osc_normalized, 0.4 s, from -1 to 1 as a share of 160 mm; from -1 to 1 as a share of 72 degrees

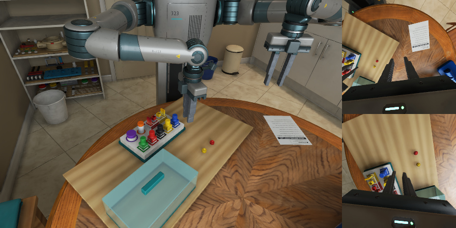R 529 -66 888, -1 0 -100, 97 24 -1, 24. L 546 237 1032, 1 0 -100, 22 97 0, 36. Camera 1129 -252 1382, -78 15 -61, 17 99 3

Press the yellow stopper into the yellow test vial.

[0.350, 0.224, -0.294, 0.000, 0.000, 0.012, 0.62, -0.054, -0.027, -0.014, -0.002, 0.000, 0.063, 0.44]
